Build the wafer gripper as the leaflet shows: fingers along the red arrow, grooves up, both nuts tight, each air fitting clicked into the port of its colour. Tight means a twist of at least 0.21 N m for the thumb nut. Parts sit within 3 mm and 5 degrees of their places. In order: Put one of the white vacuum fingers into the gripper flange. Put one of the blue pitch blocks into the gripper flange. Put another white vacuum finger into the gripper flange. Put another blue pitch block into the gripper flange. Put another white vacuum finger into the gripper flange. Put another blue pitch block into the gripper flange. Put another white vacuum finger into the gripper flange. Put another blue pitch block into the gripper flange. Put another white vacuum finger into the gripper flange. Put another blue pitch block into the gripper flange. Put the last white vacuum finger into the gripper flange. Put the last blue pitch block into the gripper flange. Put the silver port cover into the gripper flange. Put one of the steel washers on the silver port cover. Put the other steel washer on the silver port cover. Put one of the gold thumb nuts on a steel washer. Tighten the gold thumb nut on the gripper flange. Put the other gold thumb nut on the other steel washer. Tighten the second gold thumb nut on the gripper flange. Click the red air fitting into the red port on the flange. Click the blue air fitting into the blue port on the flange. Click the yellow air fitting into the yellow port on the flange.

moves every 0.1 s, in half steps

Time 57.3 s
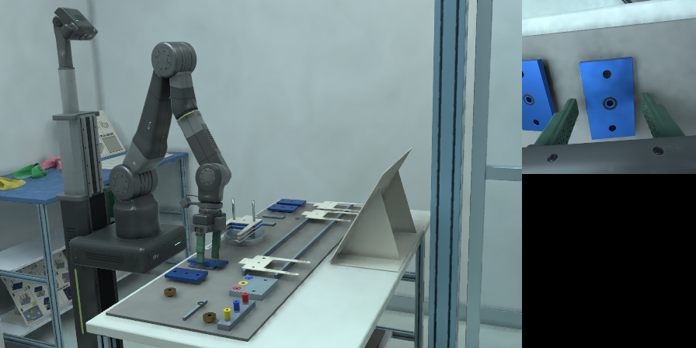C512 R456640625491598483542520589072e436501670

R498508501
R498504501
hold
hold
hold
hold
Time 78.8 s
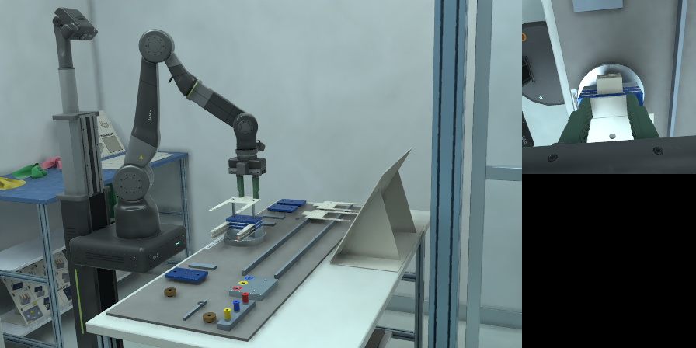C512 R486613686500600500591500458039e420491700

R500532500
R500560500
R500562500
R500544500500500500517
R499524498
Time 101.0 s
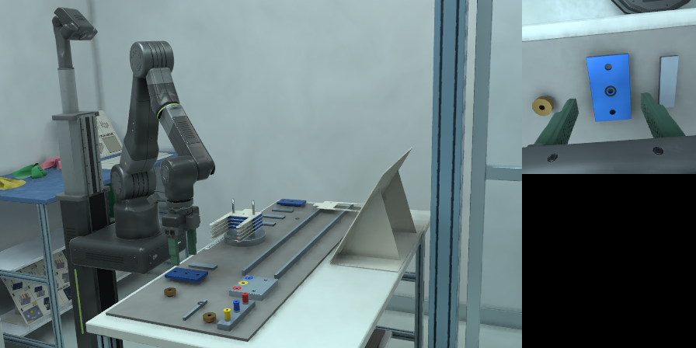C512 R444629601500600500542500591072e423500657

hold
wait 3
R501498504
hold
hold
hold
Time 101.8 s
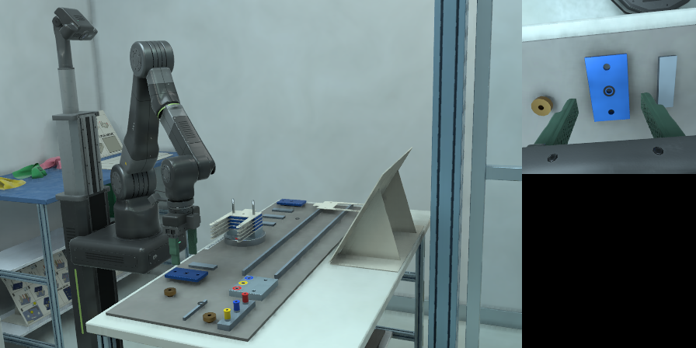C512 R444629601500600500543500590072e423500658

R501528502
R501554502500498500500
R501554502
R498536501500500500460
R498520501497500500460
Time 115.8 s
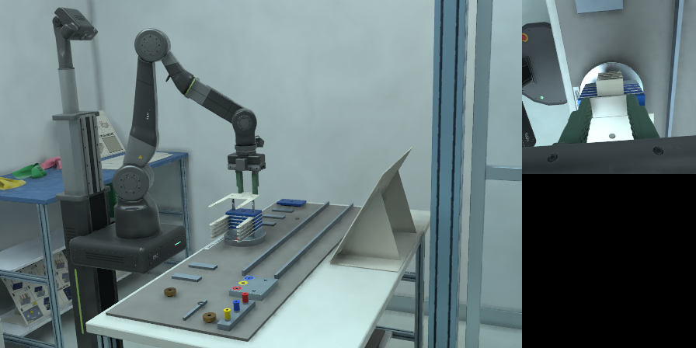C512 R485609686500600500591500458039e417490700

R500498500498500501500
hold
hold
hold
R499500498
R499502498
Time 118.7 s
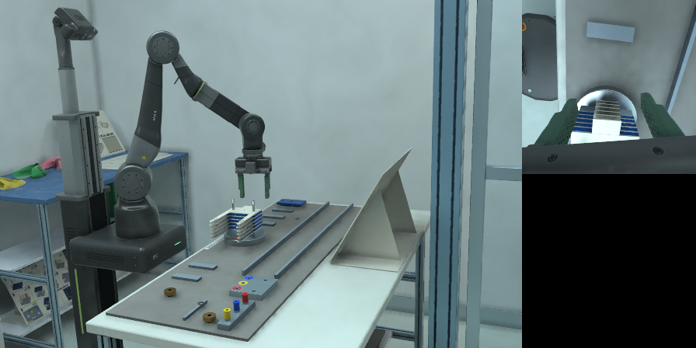C512 R491614699500600499598500480072e424492705

R533510573502462499500
R533512573501462502500
R532514572501462502500
R532516572502462499500
R532516572502462499500
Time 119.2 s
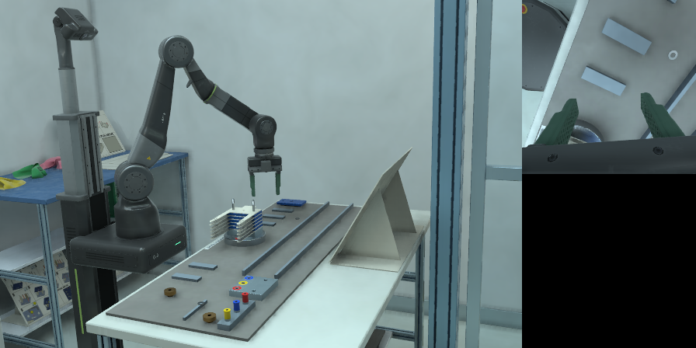C512 R500618718500600499599500515072e433496713

R532514572500462500500
R532514572500462500500
R532514572502462499500
R532516572503462500500
R532516572503462500500
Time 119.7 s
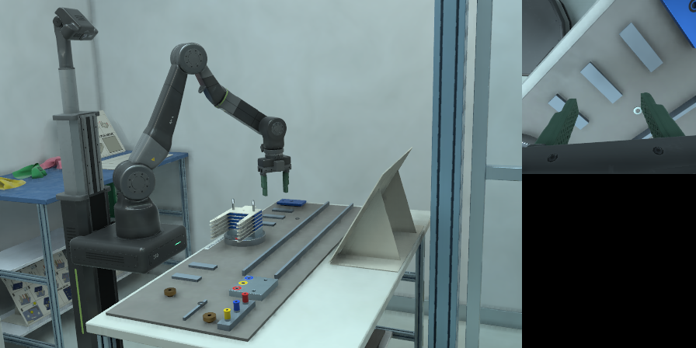C512 R509622738500600499587501549072e442502723

R532516572500462500500
R532514572500462500500
R532514572502462499500
R531514570502462499500
R531514570502462499500
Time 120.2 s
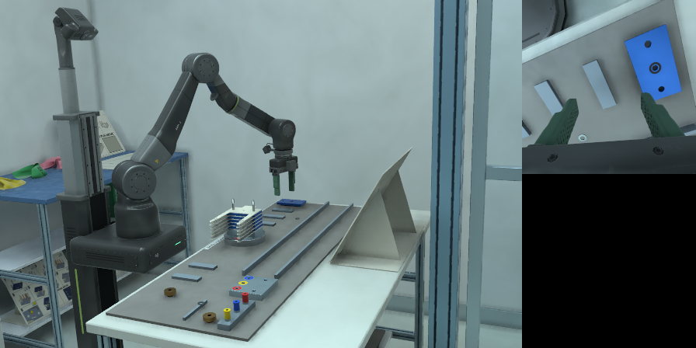C512 R518627758500600499565501576072e449510735

R529514569500464500500
R526512561500468500500
R522510549502474499500
R511504527502484499500
R502500509
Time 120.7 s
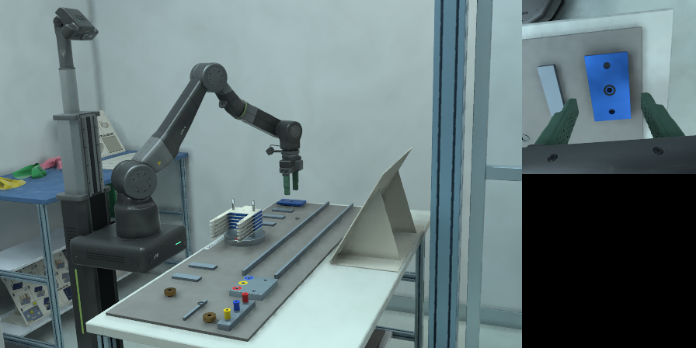C512 R524630772500600499543501591072e454518743

hold
hold
R498526497
R498548497
R498550497
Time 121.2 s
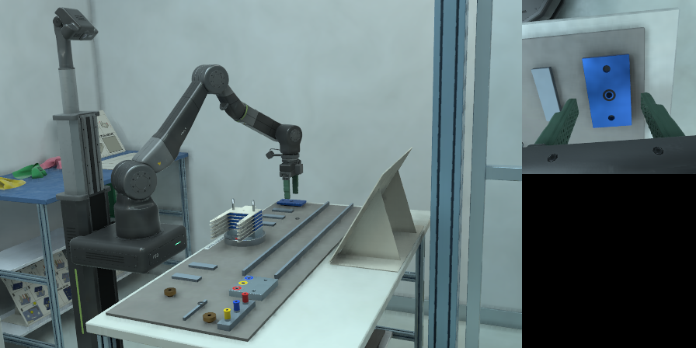C512 R524635772500600499542501591072e456520744

R499534498502502499460
R496520498500500500460
R497508500500500500460
R497502500500500500460
R499500498500500500490
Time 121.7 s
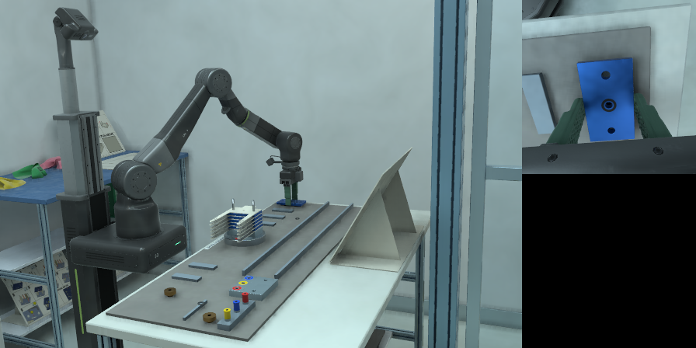C512 R524640772500600499543501590055e458523745

R499500498500500500490
R499500498500500500490
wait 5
R493478488
R486456473
R476444450
R467446429
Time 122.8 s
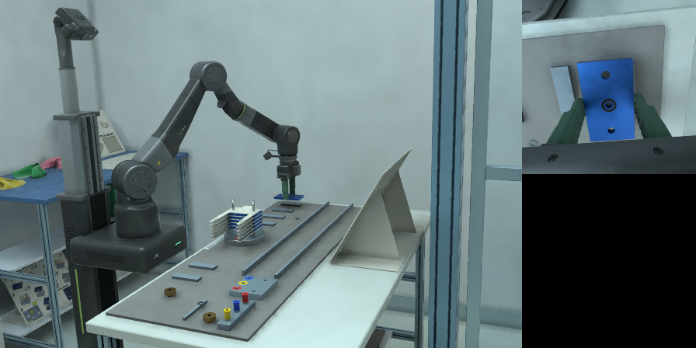C512 R520632765500600500543500591055e454517741

R461448416
R459452410
R456456407
R455456405
R454458404
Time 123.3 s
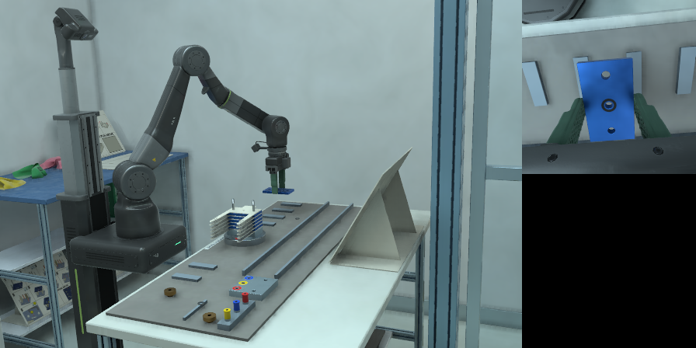C512 R510620740500600500543500590055e442503725

R454460404
R454460404
R455460405
R457462404
R455466403
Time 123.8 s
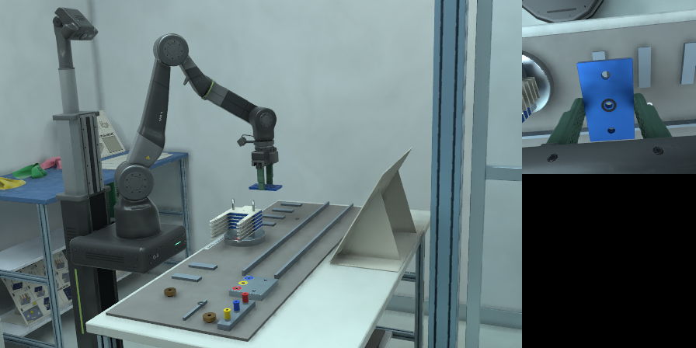C512 R498611715500600500543500590055e428494711

R454468401
R454472401
R454480401
R454488404
R459496413
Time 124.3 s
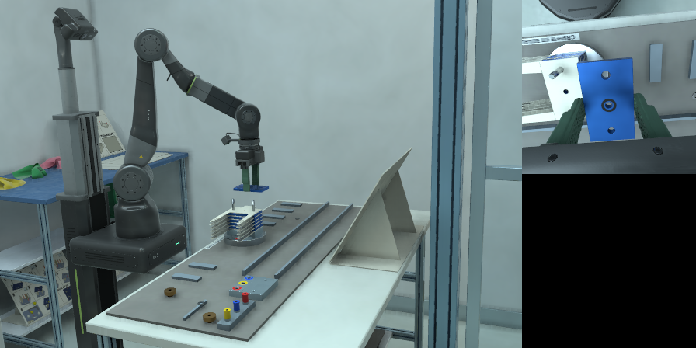C512 R487605689500600500543500590055e416490701

R463504422
R472510436
R479510448500498500500
R488506472
R494502489
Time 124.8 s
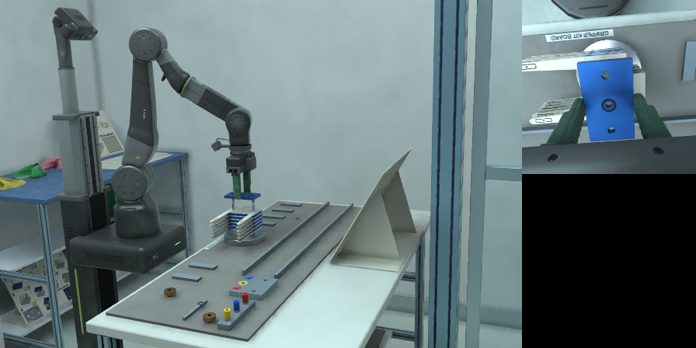C512 R481608676500600500542500591055e414489698

hold
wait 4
R501500502
hold
hold
hold
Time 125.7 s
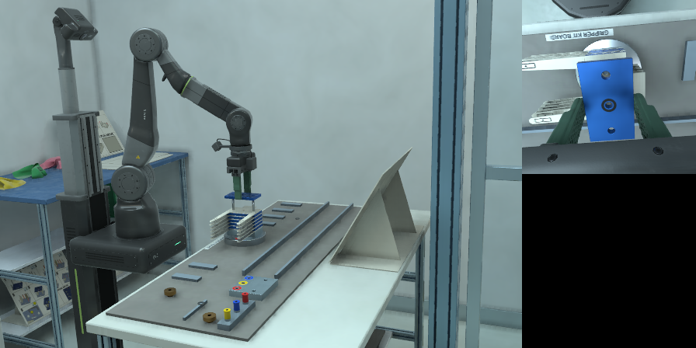C512 R481608676500600500542500591055e414489698

R497504500
R499508498
R499512498
R500512500
hold
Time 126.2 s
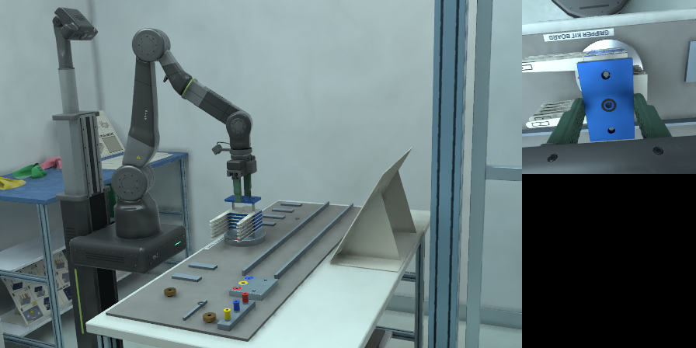C512 R481611676500600500542500591055e416490697

hold
R497498500
hold
hold
hold
R500526500
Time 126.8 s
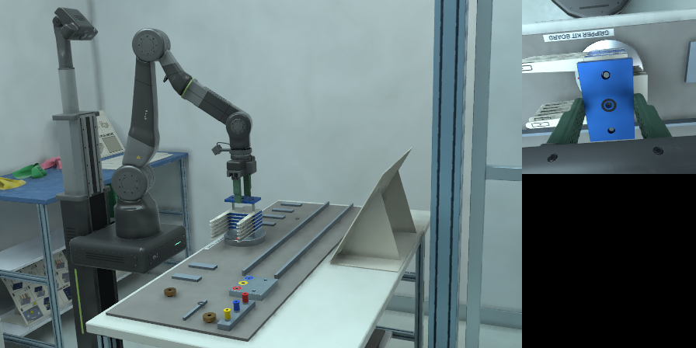C512 R481611676500600500542500591055e416490697

R500548500500500500513
R500542500
R497518500
hold
hold
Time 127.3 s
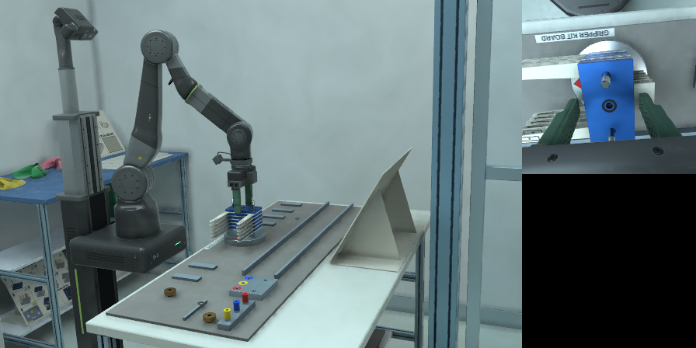C512 R481618676500600500542500591068e422491697

hold
hold
hold
R499474493500498500540
R501450482500492500540
R501438463500484500540
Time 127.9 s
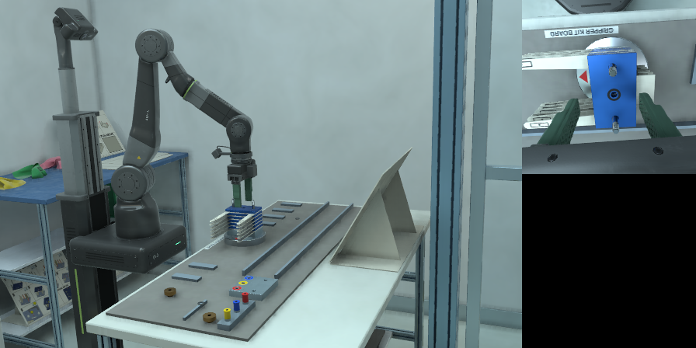C512 R481612674500600500538500592070e419490697

R502442448500476500540
R504458431500468500529
R504480422500464500500
R505500419498464501500
R505510419498464501500
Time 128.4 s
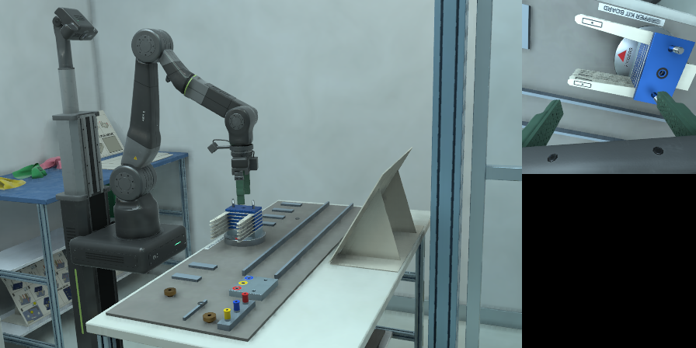C512 R483605654500600500509500600109e418490692

R503520421500464500500
R503524421499464498500
R503526421499464498500
R503528421497464500500
R505528419498464501500
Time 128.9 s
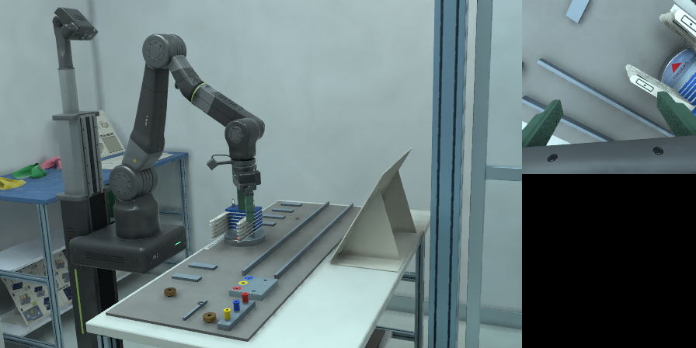C512 R484612633500600500475500597109e428495681

R504528422500462500500
R503528421499462498500
R503526421497464500500
R503526421498464501500
R504526422500464500500
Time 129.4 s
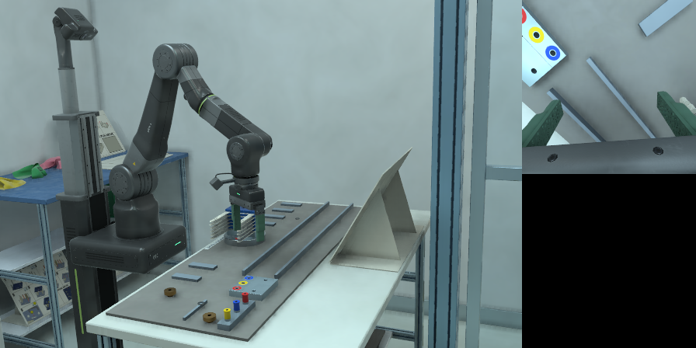C512 R486620611499600500444499583109e438502667

R504526422499464498500
R502526422499464498500
R502526422499464498500
R504524422500464500500
R504522425498466501500
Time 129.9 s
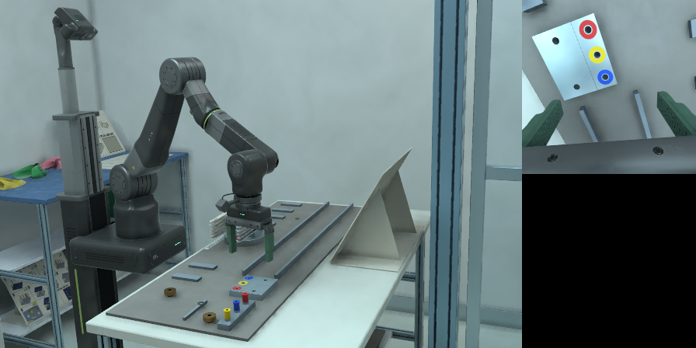C512 R487627590500600501420499560109e444512653

R504522431497468500500
R503520439499472498500
R501514450500476500500
R502506473
R499500493497496500500
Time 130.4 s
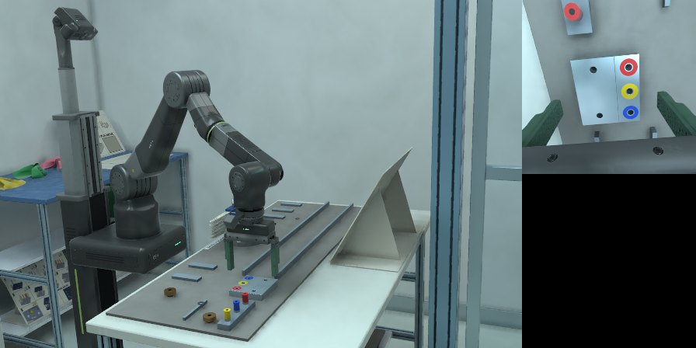C512 R488631577499600500410499543109e447521643

hold
R500498503
hold
hold
R498498504
hold
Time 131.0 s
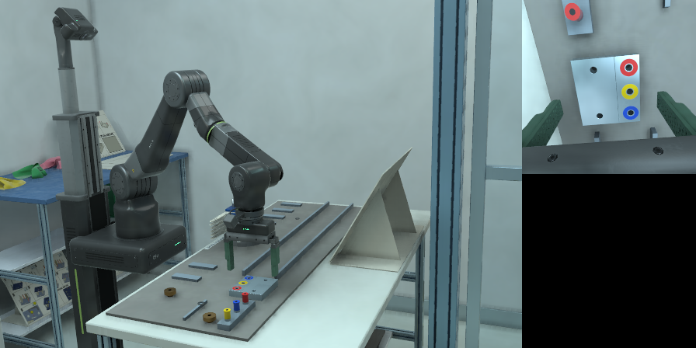C512 R488631577500600500409500542109e447521643

hold
R500498503
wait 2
R501526502
R502552503
R501554504
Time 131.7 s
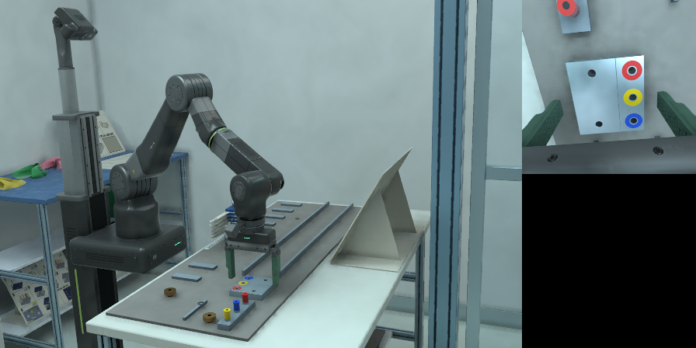C512 R489638578499600500409500543109e449523642

R500536503500500500460
R498518501500500500460
R498508501499500498460
hold
R498498501500500500460
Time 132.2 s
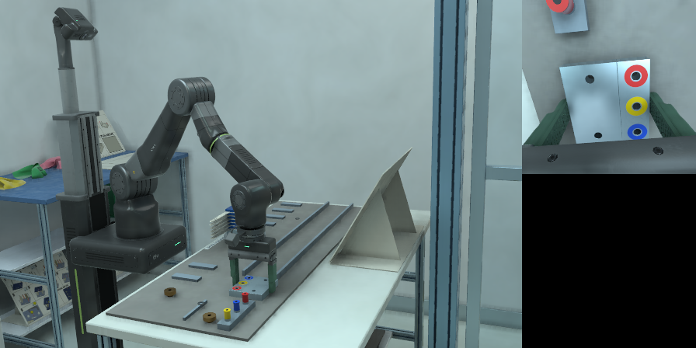C512 R489642578500600500409500543088e451526640

R498498501500500500490
R500498503500500500490
R500498503500500500490
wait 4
R498474514500504500500
R498452530500512500500
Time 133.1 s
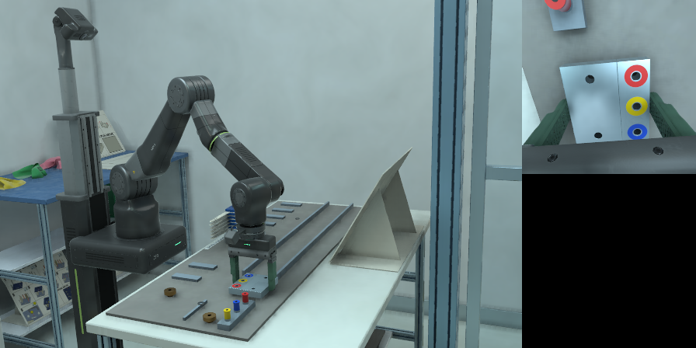C512 R489639579500600500410500545087e450525641

R497438554500522500500
R496438575500532500500
R496444588500536500500
R496450591500538500500
R494456592500538500500
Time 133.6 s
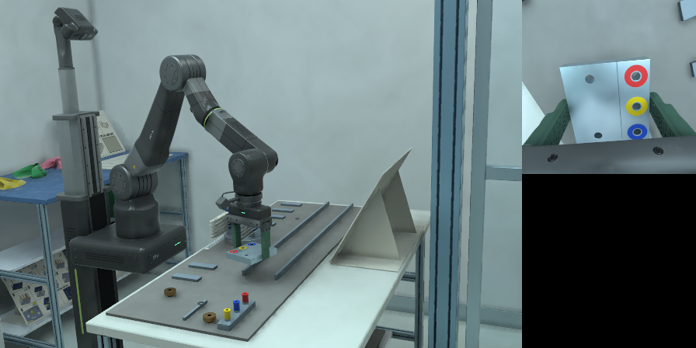C512 R488625600500600499428500570087e444511656

R494458592500540500500
R494460589502540499500
R494460589502538499500
R496460591500538500500
R496460591500538500500
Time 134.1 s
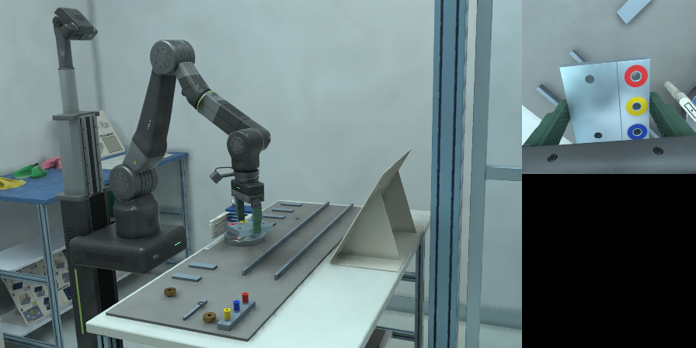C512 R486615623500600499458501591087e435500673

R496462591501538502500
R494462589503538500500
R494466589502540499500
R493470590500540500500
R496474591500538500500
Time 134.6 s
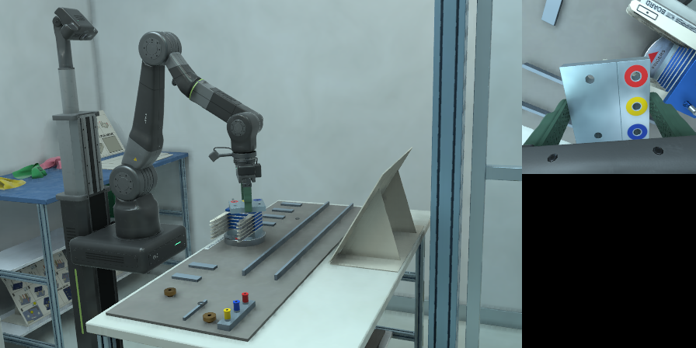C512 R485607647500600499493501600087e424493687

R496480591502538499500
R494486589502538499500
R493492587500538500500
R495498586500538500500
R496504582502536499500
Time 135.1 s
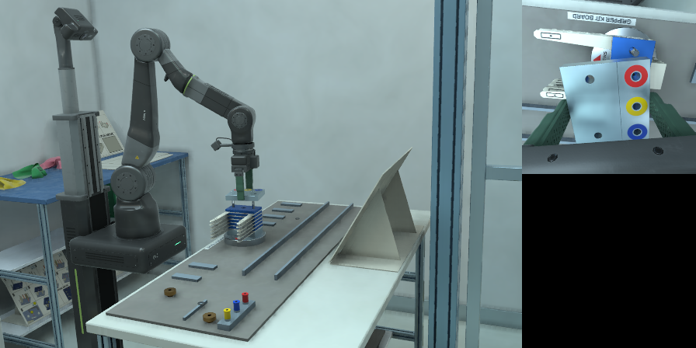C512 R483606670500600499528501596087e416490696

R496508572503530500500
R497510557503524500500
R498506532500514500500
hold
hold
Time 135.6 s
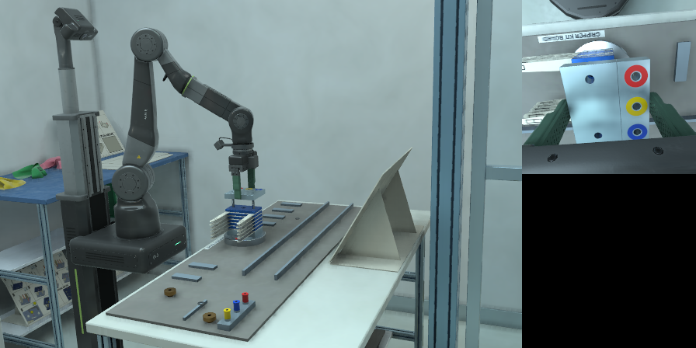C512 R483607680500600499542501591087e414489699

hold
hold
hold
R499498498
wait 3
R499502498
R499506498500502500500
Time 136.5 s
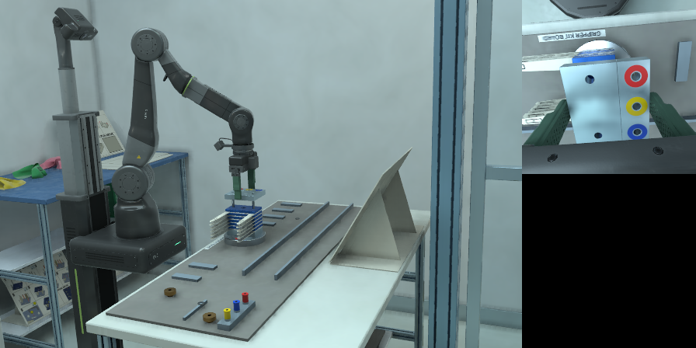C512 R483608680500600499542501591087e415489699

R497508500
R497510500
hold
R500500500
hold
hold
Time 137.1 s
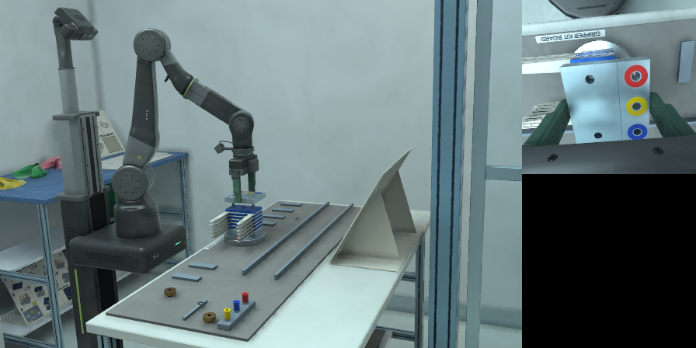C512 R483610680500600499543501590087e416490699

R497500500504500492500
R494504499506500485500
R493510498504500486500
R496516498502500496500
R497518500497500510500
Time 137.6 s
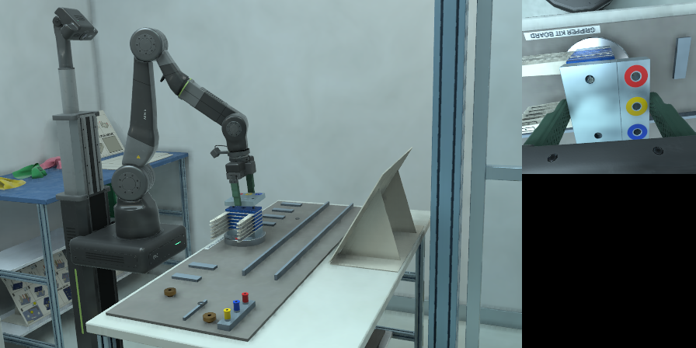C512 R483613680508600503542494590087e415489698

R498518501494500515517
R500512500494500512500
R500506500
hold
hold
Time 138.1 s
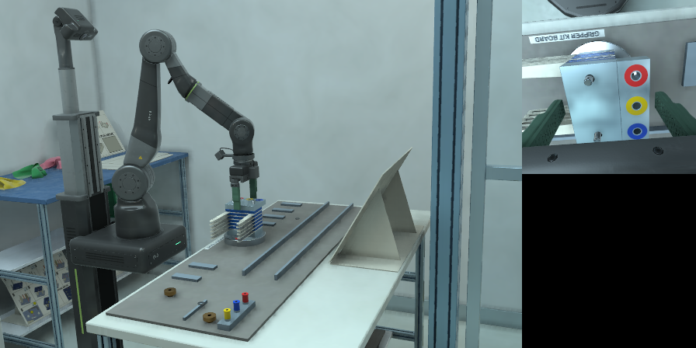C512 R483616680500600499542501591104e421491698

hold
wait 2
R502474503
R509450511500500500460
R528448532500500500460
R549464555500500500460
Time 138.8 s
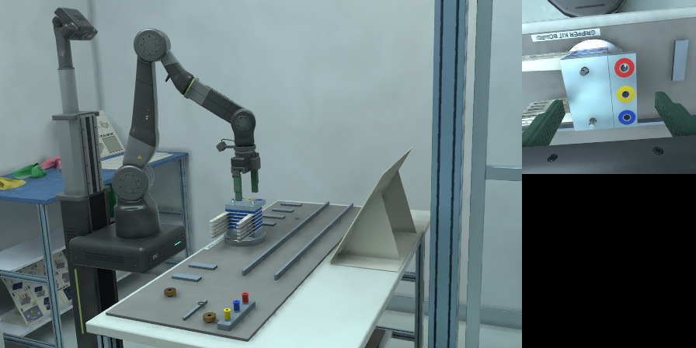C512 R486608683500600499542501591103e417490699

R566484570500500500460
R572502578502500499460
R572522578502500499460
R570536575502500499460
R566546570500500500474
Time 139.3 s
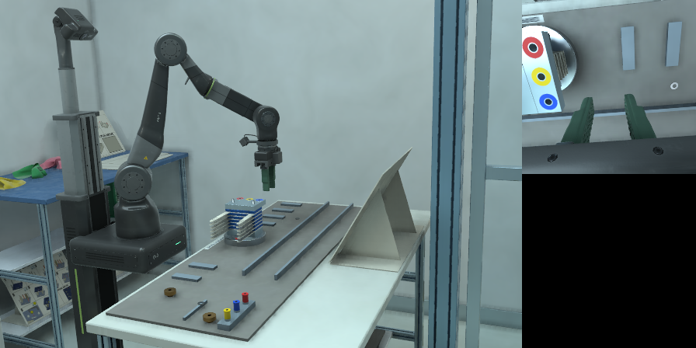C512 R504610703500600499542501591025e431495706

R565552568
R561558567502500499500
R557560562
R551556554
R545550546
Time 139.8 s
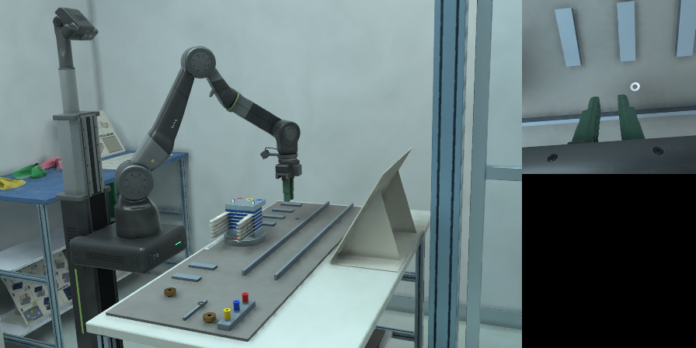C512 R520625720499600499542501591020e450506717

R536540538
R527532530
R514518517
hold
hold
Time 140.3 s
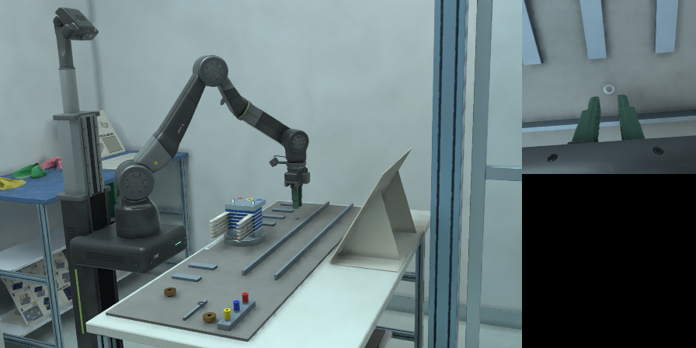C512 R526632727500600499542501591020e457512721

hold
hold
hold
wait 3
R497522500
R497546500
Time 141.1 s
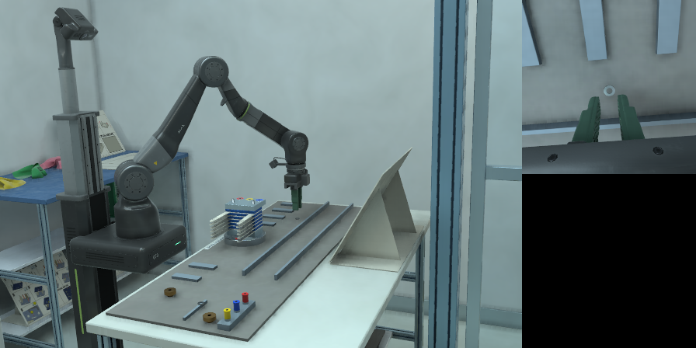C512 R526636727500600500542500591020e458512721

R497548500
R497534500
R496518498
R497510500
R499504498
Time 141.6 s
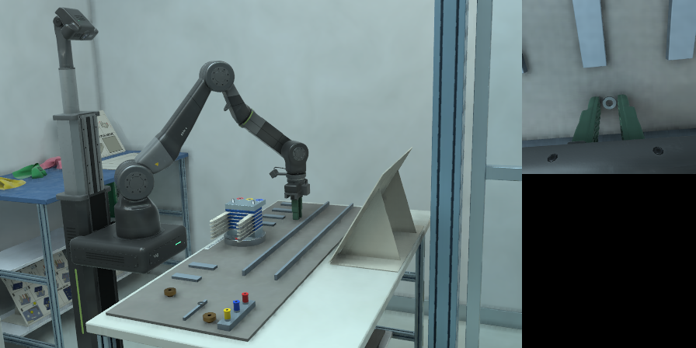C512 R526643727500600500542500591020e462516723

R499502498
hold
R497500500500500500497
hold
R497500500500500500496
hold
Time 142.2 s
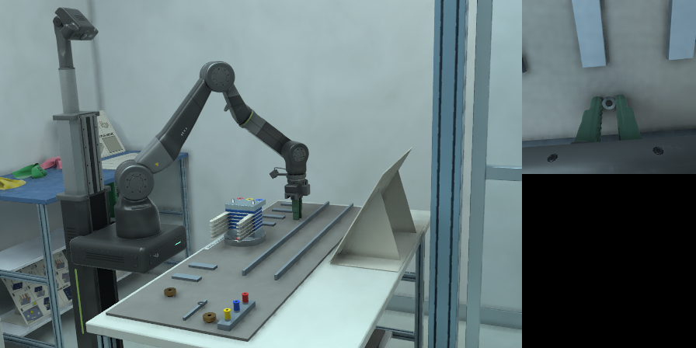C512 R526643727500600500542500591016e463517723

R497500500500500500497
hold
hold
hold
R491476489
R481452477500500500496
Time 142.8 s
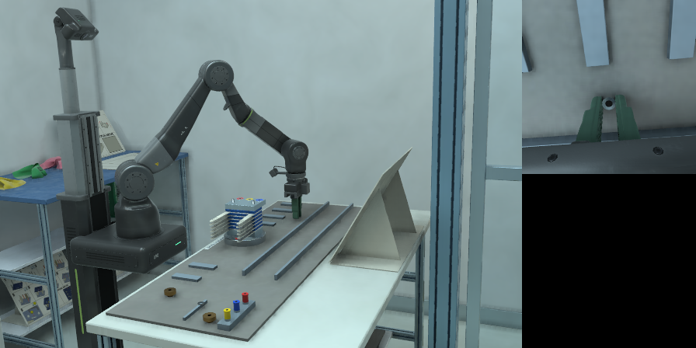C512 R525640726500600500542500591014e462516722

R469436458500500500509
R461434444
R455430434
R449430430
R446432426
